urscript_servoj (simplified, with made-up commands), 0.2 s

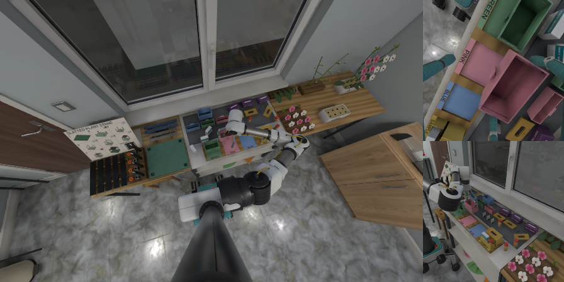R joints 48 62 -62 134 70 -94 62, 417 -240 922, 0 3 -100, 100 7 0, 142, tips 0 -81 199, 66 39 199, -66 38 199. Torso joints 430. Base. Camera 36 -22 1929, 35 -8 -93, -22 -97 0
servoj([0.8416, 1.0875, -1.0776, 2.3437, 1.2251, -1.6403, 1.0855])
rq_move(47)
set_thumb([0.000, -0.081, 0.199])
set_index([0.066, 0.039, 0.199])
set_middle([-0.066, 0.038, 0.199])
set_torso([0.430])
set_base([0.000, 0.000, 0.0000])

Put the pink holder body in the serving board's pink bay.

servoj([0.7635, 1.1941, -1.0804, 2.3834, 1.1986, -1.5459, 1.0444])
rq_move(70)
set_thumb([0.000, -0.081, 0.200])
set_index([0.042, 0.035, 0.201])
set_middle([-0.042, 0.034, 0.201])
